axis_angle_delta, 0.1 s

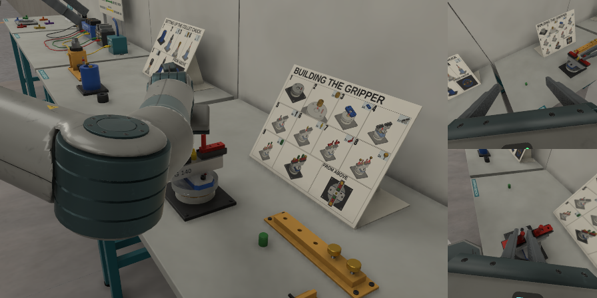R 575 -152 955, 34 62 -70, 87 -49 -1, 22. L 481 331 1194, 71 -24 -66, -36 -93 -4, 128. Base. Camera 229 -941 1353, 45 78 -43, 87 -50 0

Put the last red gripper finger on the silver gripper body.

right position: -0.1 0.1 0.1; rotation: -0.30 -0.95 -0.09 0.1
left position: 0.0 0.0 0.0; rotation: 0.31 -0.95 0.01 0.1
base: 0.0 0.0 0.0
